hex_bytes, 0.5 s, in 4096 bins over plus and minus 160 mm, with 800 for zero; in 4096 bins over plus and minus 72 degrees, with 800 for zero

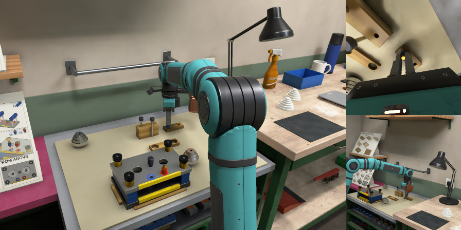R 1 548 1011, 0 100 0, 1 0 100, 10. Camera 601, 2 45 89, 100 -4 0

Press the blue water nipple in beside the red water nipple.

84D5614B6800800800FEF
